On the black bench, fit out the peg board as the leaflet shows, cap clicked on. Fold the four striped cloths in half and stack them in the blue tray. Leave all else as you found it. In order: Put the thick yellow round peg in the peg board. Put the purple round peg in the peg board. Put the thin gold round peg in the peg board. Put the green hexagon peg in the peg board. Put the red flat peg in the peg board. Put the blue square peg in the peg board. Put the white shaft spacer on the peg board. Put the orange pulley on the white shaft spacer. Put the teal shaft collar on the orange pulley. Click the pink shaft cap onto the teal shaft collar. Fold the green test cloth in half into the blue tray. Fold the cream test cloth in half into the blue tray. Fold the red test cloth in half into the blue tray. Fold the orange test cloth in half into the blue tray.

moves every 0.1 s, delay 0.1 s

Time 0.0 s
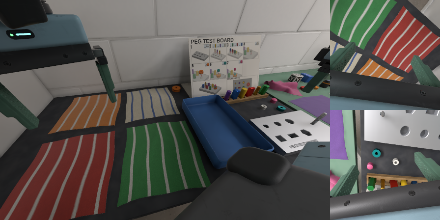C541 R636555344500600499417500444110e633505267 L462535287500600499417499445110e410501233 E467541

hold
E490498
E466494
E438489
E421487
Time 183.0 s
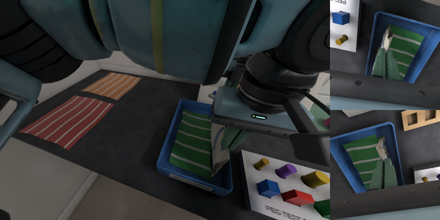C543 R548560325500600501595501469003e605523274 L534560282499600499405500530002e457507290 E506543

R490505503 L490505503e491499502
R490504503e492497504 L491505503
R491505503 L491505503
R492505503 L491505503
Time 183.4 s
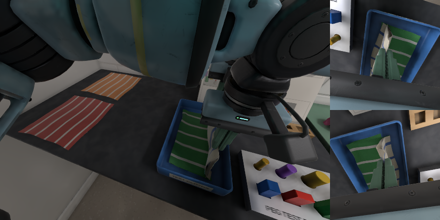C543 R544562327500600501595501469003e602522276 L530562283499600499405500530002e452507291 E506543

R491506503 L491506503
R492507503 L492507503
R492508502 L492508502
R493508502 L493507502
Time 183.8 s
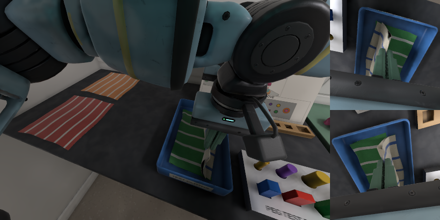C543 R541565328500600501595501469003e599524278 L526565284499600499405500530002e449508293 E506543

R494506502 L494506502
R495505502 L495505502
hold
hold
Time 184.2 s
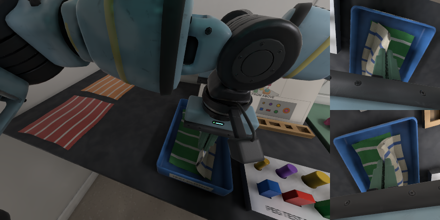C543 R538567328500600501595501469003e598525279 L524568285499600499405500530002e447509293 E506543

L500500500
R500500500
hold
L500501500
R498502501 L498503501
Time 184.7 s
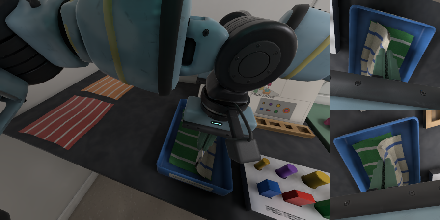C543 R538567328500600502595501469003e598525279 L524568285499600499405500530002e447509293 E506543

R496505502 L496505501
R493508502 L494507502
R492509502 L492509502
R492510502 L492510503
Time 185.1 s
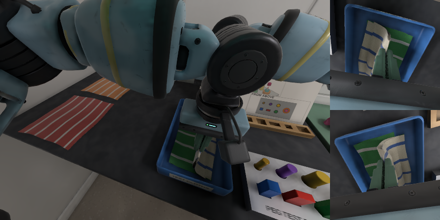C543 R535570329500600501595501469003e596526280 L521571286499600499405500530002e445511294 E506543

R493510503 L492509503e493501501
R492509503 L492509503
R492509503 L492509502
R492510503 L492510502
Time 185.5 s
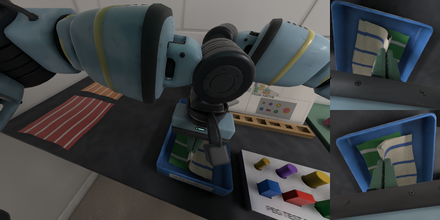C543 R532574330500600502595501469003e593528282 L518575287499600499405500530002e441512295 E506543

R492510503 L493510503
R492509502 L493510503
R492509502e493501503 L492509503
R492510503 L492509502
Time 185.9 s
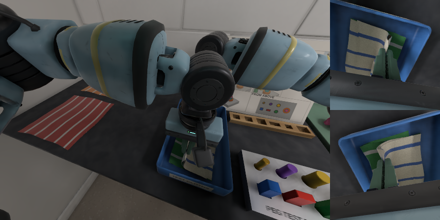C543 R529579331500600501595501469003e590530283 L515579288499600499405500530002e438514296 E506543

R492510503 L492510502500501500500
R492510503499501500500 L492510503
R492509503 L492509503
R492509503500500500500 L492509503
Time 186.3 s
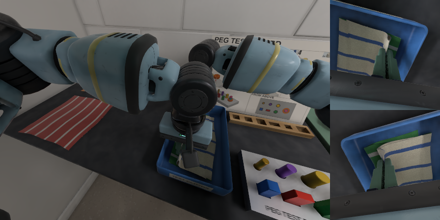C543 R525583333500600501595500468003e587532285 L511583289500600499405500531002e435517297 E506543

R492509502 L492510502
R494508502 L493508502
R495507502 L495506502
hold
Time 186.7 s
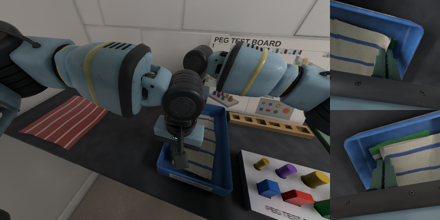C543 R522587334500600501595501468003e584534286 L508587290500600499405500531002e432519298 E506543

hold
L500500500
hold
R500500500500500500524 L500500500500500500524
L500500500
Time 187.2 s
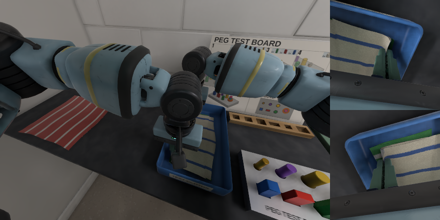C543 R522587334500600501595501468003e584534286 L508587290499600499405500531002e432519298 E506543

hold
hold
hold
hold
R500497500 L500497500
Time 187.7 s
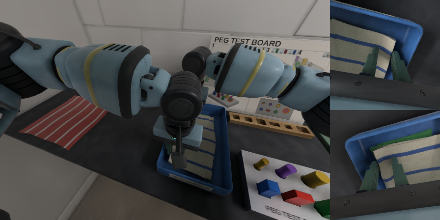C543 R522587334500600501595501468027e584534286 L508587290499600499405500531026e432519298 E506543

R500492500 L500492500
R499485500 L499485500
R499479500 L499480500
R499475500e497485498 L499476500e497486495
